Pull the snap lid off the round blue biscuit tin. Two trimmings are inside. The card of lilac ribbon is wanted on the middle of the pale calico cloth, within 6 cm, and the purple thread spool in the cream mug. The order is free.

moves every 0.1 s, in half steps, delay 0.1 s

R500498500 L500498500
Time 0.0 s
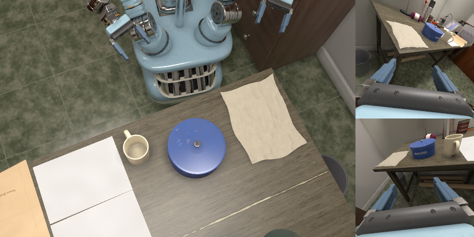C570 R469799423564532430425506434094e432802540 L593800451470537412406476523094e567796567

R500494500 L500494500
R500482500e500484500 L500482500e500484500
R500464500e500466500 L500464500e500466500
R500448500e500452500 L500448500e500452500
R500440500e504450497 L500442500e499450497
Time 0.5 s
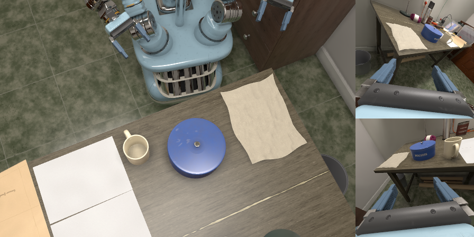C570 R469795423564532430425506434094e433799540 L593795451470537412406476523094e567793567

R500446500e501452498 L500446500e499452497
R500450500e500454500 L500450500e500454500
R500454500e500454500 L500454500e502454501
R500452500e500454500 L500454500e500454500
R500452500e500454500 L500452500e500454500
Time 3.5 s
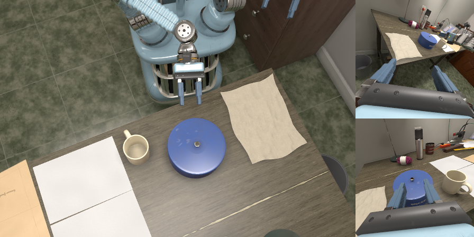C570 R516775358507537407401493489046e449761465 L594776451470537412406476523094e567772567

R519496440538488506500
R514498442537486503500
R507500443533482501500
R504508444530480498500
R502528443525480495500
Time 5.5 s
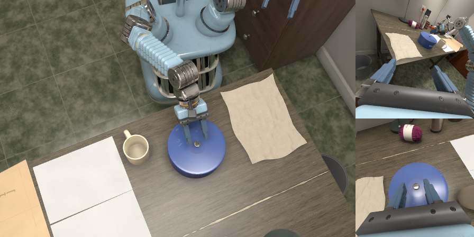C570 R521787334523572434406500467046e468780431 L594776451470537412406476523094e567772567

R500510496500500500497
R502524492500500500497
R503532490
R502528492
R501526494
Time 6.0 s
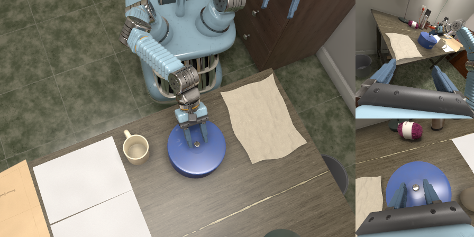C570 R522792332523572434406500467043e466781430 L594776451470537412406476523094e567772567

R500522496
R500512500
hold
hold
R499496502500500500460
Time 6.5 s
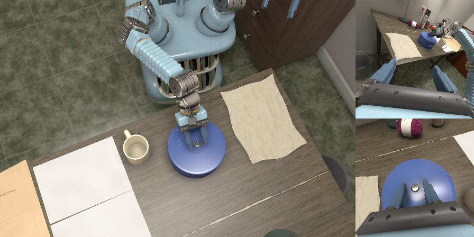C570 R522796331523572435406500467043e465781430 L594776451470537412406476523094e567772567

R500496500500500500460
R500498500500500500465
R499498502
hold
hold
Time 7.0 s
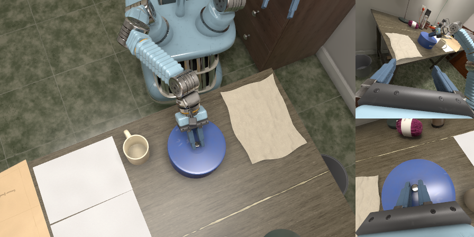C570 R522796331523572435406500467020e465781430 L594776451470537412406476523094e567772567

hold
hold
R499488502
R499478502
R499460502
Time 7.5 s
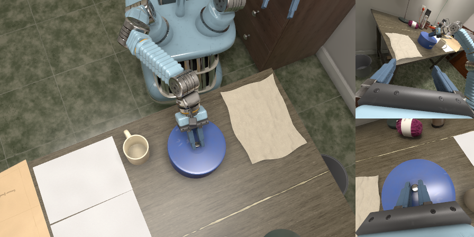C570 R522795331523572435406500467020e465781430 L594776451470537412406476523094e567772567

R500452500
R499450502
R499456502
R499472502
hold
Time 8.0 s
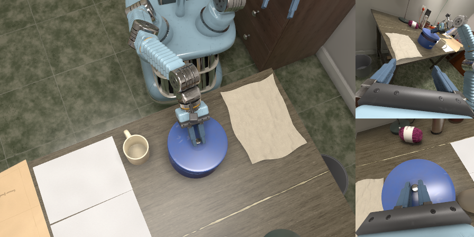C570 R522785331523572435406500467020e473783429 L594776451470537412406476523094e567772567

hold
hold
R479494501500504500500
R456490498500506500500
R423486497500512500500
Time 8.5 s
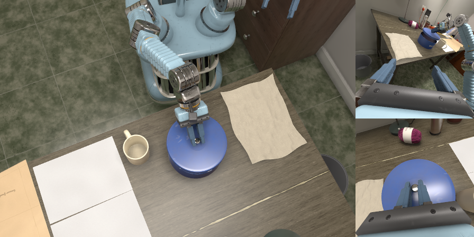C570 R520784331522572434405500468020e475783429 L594776451470537412406476523094e567772567

R403484496500514500500
R387484496500518500500
R386486495500518500500
R383488496500520500500
R381490495500520500500
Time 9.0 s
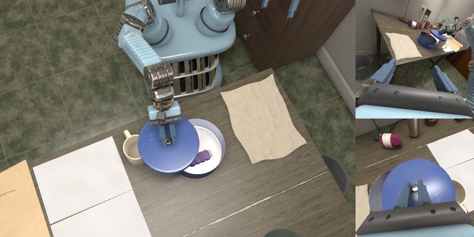C570 R495781329513572432402500481020e461779432 L594776451470537412406476523094e567772567

R381492495500518500500
R381494495500518500500
R383494496500518500500
R381496495500520500500
R380496497500520500500
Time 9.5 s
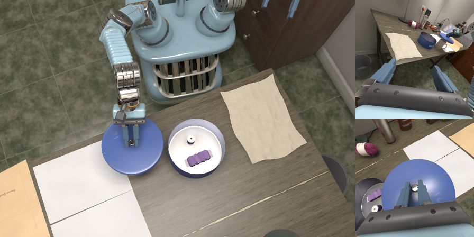C570 R466781327502572431400500497020e450778435 L593776451470537412406476523094e567772567

R380496497499520502500
R383498496499518502500
R386502494500518500500
R395522486500518500500
R410544479500516500500
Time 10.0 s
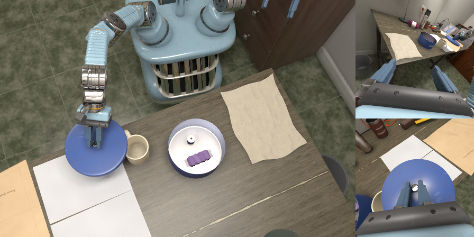C570 R436781326491572431401500513020e443781434 L593776451470537412406476523094e567772567

R444572469499512502500
R479588462
R504594462
R512588463
R514570473
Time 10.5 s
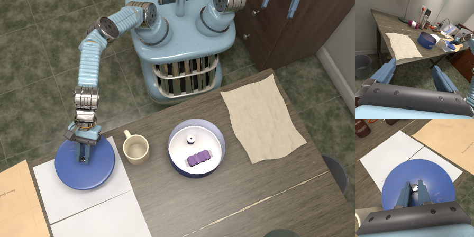C570 R427802317486572432402500520020e436786432 L593776451470537412406476523094e567772567

R509550482
R505534494
R503526499
R501512503
hold
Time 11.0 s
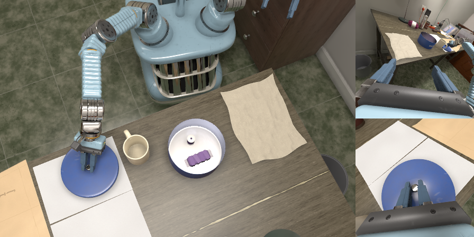C570 R429813314486572432402500520020e433789431 L593776451470537412406476523094e567772567

hold
R502498501500502500525
hold
hold
hold
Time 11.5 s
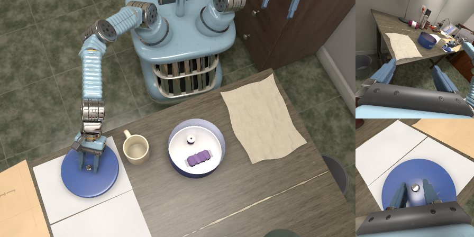C570 R429814313486572432402500521045e433789431 L593776451470537412406476523094e567772567

R501492503
R501476507
R504454513
R516426522500498500500
R533408528500494500500
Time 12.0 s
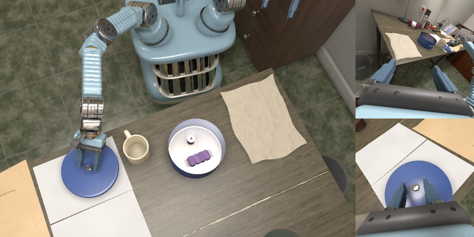C570 R429808315486572432402500520045e434788432 L593776451470537412406476523094e567772567

R562412532500490500500
R586430533502486501500
R605446531502482501500
R612452531502480501500
R615460530503480499500
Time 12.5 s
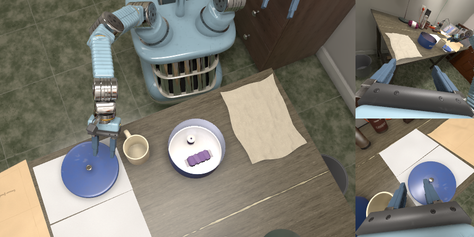C570 R448791322493573432400499509045e441782434 L593776451470537412406476523094e567772567

R615466530503480499500
R619476532503480499500
R618484533504480500500
R619494532504480500500
R619504532504480500500
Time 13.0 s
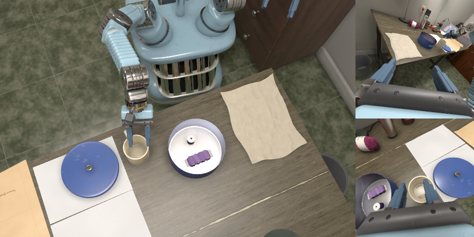C570 R477785330504574433400499492045e449778435 L593776451470537412406476523094e567772567

R620514534506480501500
R618522533506480501500
R616530532507480499500
R608536531507482499500
R587550527511486501500
